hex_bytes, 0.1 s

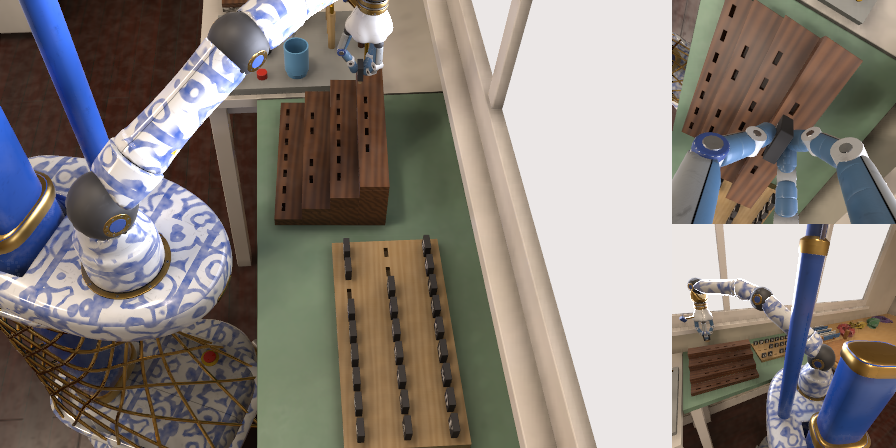R 65 991 1107, -7 100 0, 100 7 1, 7, tips 0 -16 147, 6 7 144, -6 7 144. Base. Camera 1218, 1 81 58, 100 -1 0

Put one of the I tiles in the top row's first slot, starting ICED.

81880E878800800800FFF800800800800800800800800800800800800
